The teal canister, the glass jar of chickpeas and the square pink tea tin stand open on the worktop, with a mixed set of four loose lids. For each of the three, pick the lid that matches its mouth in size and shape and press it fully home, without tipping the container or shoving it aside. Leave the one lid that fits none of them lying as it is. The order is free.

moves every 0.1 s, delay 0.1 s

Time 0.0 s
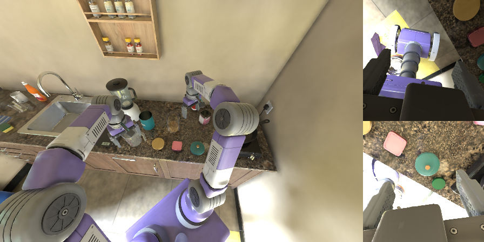C552 R516640379500600500578500562094e540569309 L437633330500600500578500562094e439570255

hold
R503506497501500501500
R507517491502500502460
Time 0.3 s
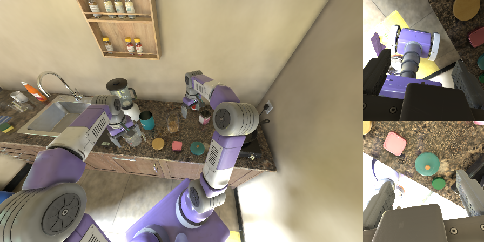C552 R516640379500600500578500562094e540569309 L437633330500600500578500562094e439570255

R513528485504500503460
R517536480506499505462
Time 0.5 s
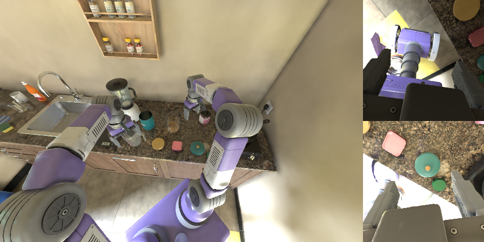C552 R519646376497600503578500562066e542568305 L437633330500600500578500562094e439570255

R519541477507499506500
R519543476508499506500
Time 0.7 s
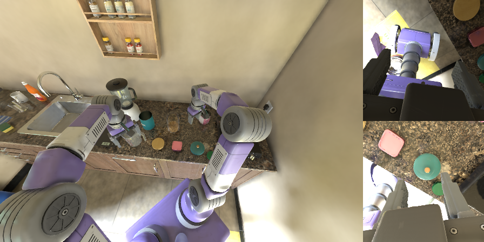C552 R522653372494600507578500563044e544567303 L437633330500600500578500562094e439570255

R520543477509499507500
R519543477509499507500
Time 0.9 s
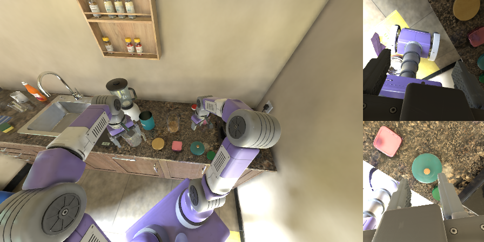C552 R526662367490599513577500564042e546566298 L437633330500600500578500562094e439570255

R518540478508499507500
R516536480506499506500
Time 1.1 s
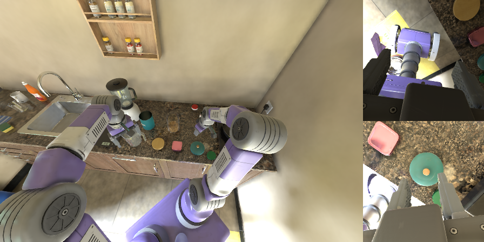C552 R530672362484597519577500564042e548566295 L437633330500600500578500562094e439570255

R514533483505499505500
R512528486505499503500
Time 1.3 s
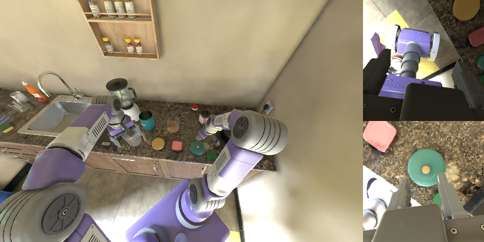C552 R533679358480595523577501564042e549566295 L437633330500600500578500562094e439570255

R511524488504500502500
R510522488502500502500
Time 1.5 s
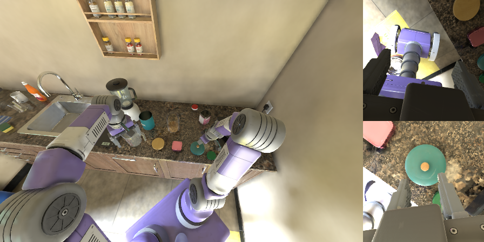C552 R536685355478594526576500565042e549567298 L437633330500600500578500562094e439570255

R510521489502499502500
R508522491
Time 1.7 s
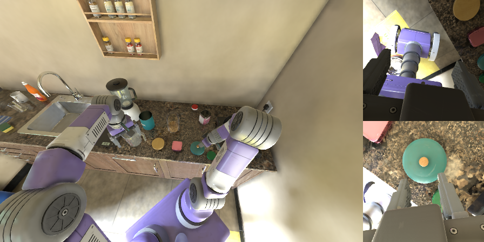C552 R538689353476593527577501564042e549568301 L437633330500600500578500562094e439570255

R506521493
R503513496
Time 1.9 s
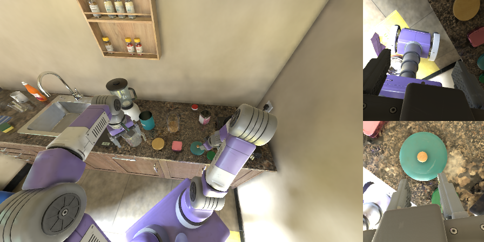C552 R540694351475593528576501565042e550570305 L437633330500600500578500562094e439570255

hold
R500500500
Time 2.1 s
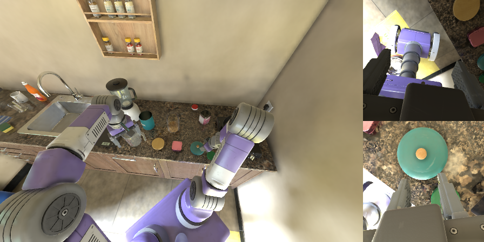C552 R540696350475593528576500565042e551572307 L437633330500600500578500562094e439570255

hold
R499501502
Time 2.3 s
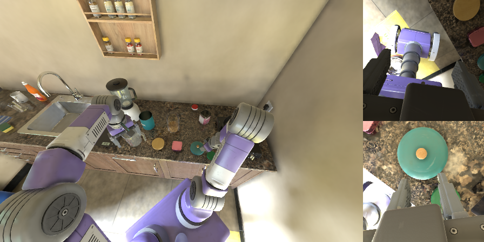C552 R540696350475593528576500565042e551572308 L437633330500600500578500562094e439570255

R494507508
R488513514
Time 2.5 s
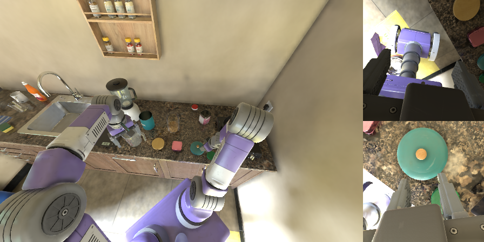C552 R540697351475593528576500565042e551572308 L437633330500600500578500562094e439570255

R485517518
R484519518
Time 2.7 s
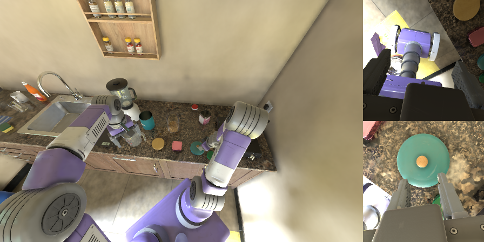C552 R537700354475593528576500565042e550574312 L437633330500600500578500562094e439570255

R489520513
R493520508
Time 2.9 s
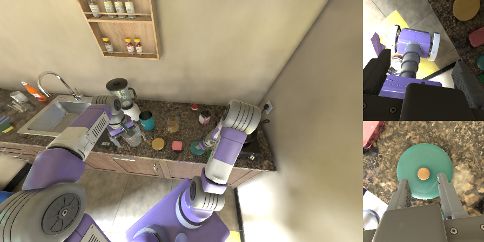C552 R534705358475593528576501565042e549577318 L437633330500600500578500562094e439570255

R496518505
R498516504e486512519
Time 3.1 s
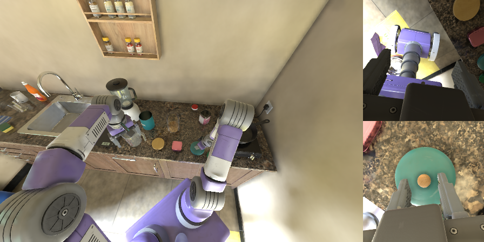C552 R533709359475593528576500565042e548581323 L437633330500600500578500562094e439570255

R499509502
R499503501
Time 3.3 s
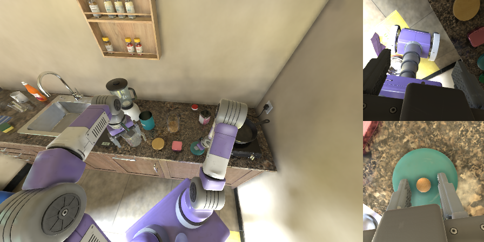C552 R532712360475593528576500565042e545584327 L437633330500600500578500562094e439570255

hold
R501500499500501500460
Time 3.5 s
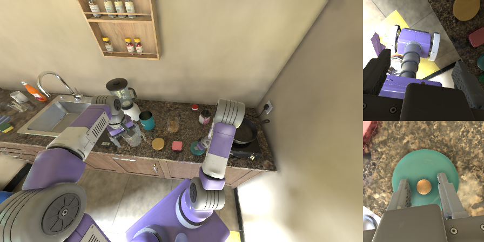C552 R532712360475593528576500565042e544584328 L437633330500600500578500562094e439570255

R501500500500500500460
R500500500500500500460
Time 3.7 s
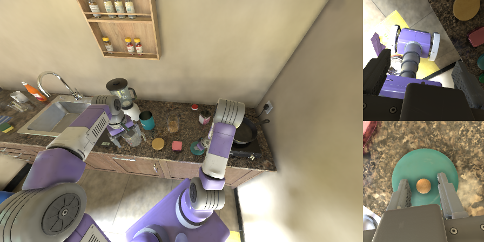C552 R532712360476593528576500565042e544584329 L437633330500600500578500562094e439570255

R500500500500500500461
hold
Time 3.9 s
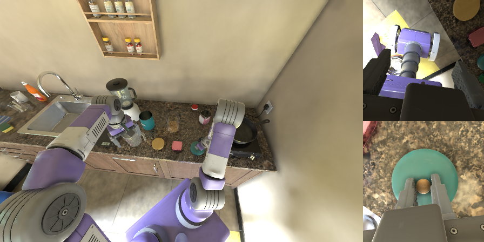C552 R532712360475593528576500565021e544584328 L437633330500600500578500562094e439570255

hold
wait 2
R496489501
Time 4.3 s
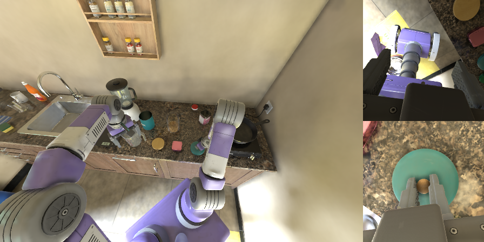C552 R532712360475593528576500565020e544584328 L437633330500600500578500562094e439570255

R489478503e496483483
R475474506e491481481
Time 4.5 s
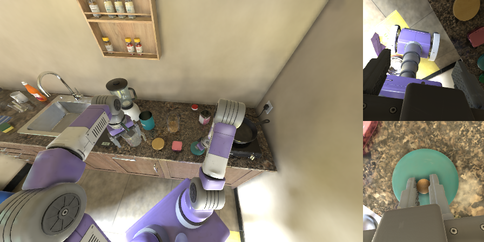C552 R532711360475593528576500565020e544583327 L437633330500600500578500562094e439570255

R461476509e490485484
R454478510e491488488
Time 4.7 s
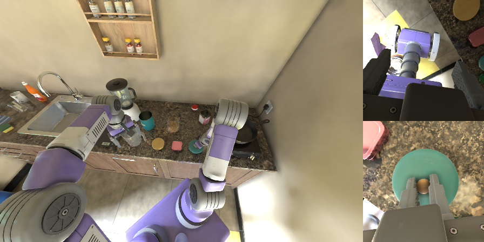C552 R527705361475593528576500565020e542579323 L437633330500600500578500562094e439570255

R454479510e495492492
R459482509e503497495
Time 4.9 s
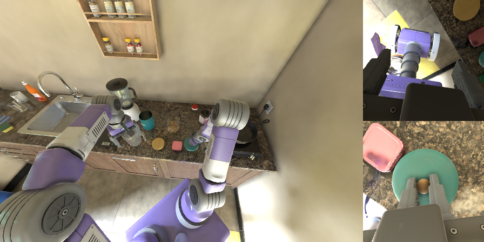C552 R517700363476593528576500565020e541576320 L437633330500600500578500562094e439570255

R464484508e507501498
R466484508e504502501
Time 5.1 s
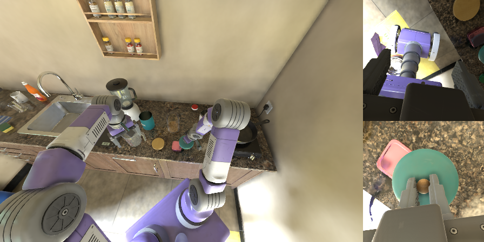C552 R508696365476593528576500565020e541575319 L437633330500600500578500562094e439570255

R461482510
R455480511500499500500
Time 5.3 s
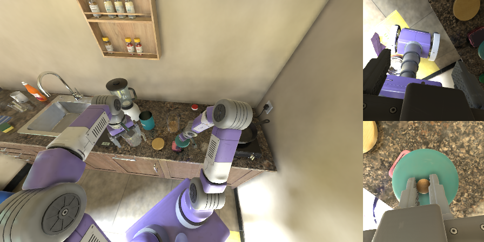C552 R499692368476593528576500565020e541576319 L437633330500600500578500562094e439570255

R452478513
R453478515
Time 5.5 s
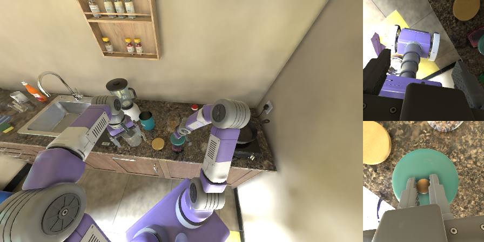C552 R492689369476593528576500565020e540576320 L437633330500600500578500562094e439570255

R454479518
R455481521
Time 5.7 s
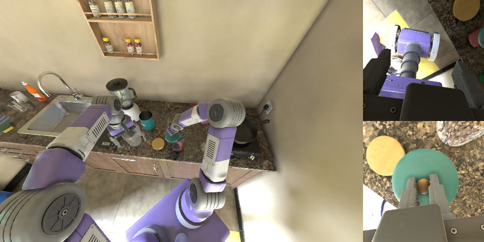C552 R482684373476593528576500565020e537577322 L437633330500600500578500562094e439570255

R456483524501499501500
R457485527
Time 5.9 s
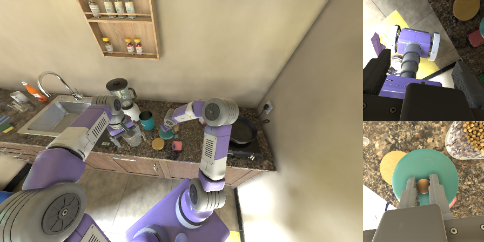C552 R472680377476593528576500565020e534579326 L437633330500600500578500562094e439570255

R459487530
R460488532e472522520
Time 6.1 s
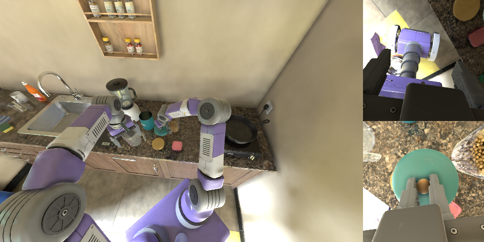C552 R463677383475593528575500566020e530583330 L437633330500600500578500562094e439570255

R461490535500500500500e469525519
R461492537e467529519
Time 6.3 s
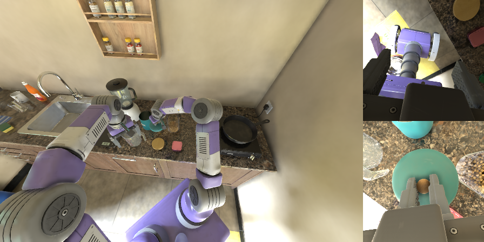C552 R454674389475593528575500566020e524587334 L437633330500600500578500562094e439570255

R462493538501499500500
R464495538
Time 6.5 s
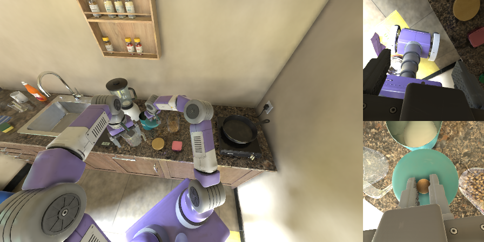C552 R446672397475593527575500566020e517594339 L437633330500600500578500562094e439570255

R469498534
R474500531
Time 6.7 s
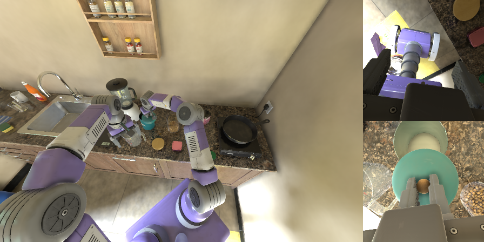C552 R438671405475593527574500567020e509602342 L437633330500600500578500562094e439570255

R479503525
R486511517e476535504
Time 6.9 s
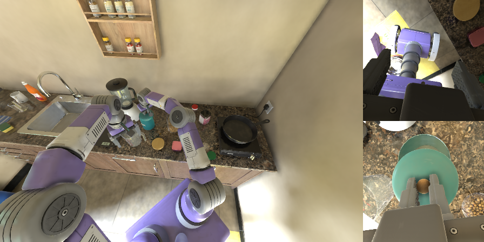C552 R432671411475593527574500567020e501610344 L437633330500600500578500562094e439570255

R493513510e489526504
R499508505e497512503
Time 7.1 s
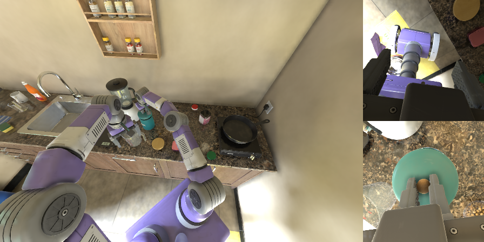C552 R429673415475593527574500567020e495618344 L437633330500600500578500562094e439570255

hold
hold
